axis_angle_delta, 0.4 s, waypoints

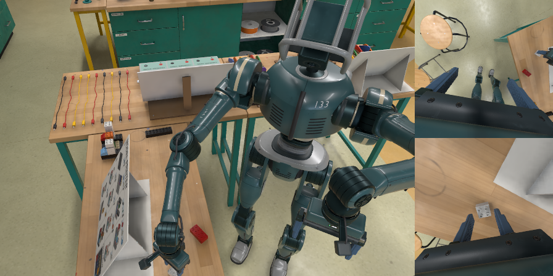R 608 -210 46, -2 1 -100, -27 -96 0, 46. L 530 159 371, 0 0 -100, 0 -100 0, 110. Base. Camera 969 69 1044, -66 -30 -69, -43 90 1

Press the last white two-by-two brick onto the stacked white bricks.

right position: 0.1 -0.1 -1.7; rotation: 0.02 -0.39 0.92 0.8
left position: 0.0 0.0 0.0
base: 0.0 0.1 0.0
